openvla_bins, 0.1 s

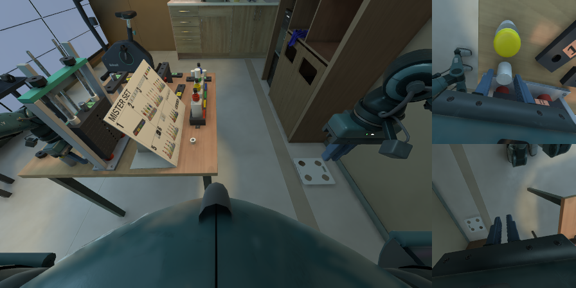R 299 30 387, 0 64 77, -100 0 0, 12. L -536 50 620, 21 62 76, -2 -77 63, 44. Base. Head 0 50. Camera 547, 0 -64 -77

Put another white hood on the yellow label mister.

128 128 128 128 128 128 28 128 130 131 128 128 128 102 128 128 128 128 128
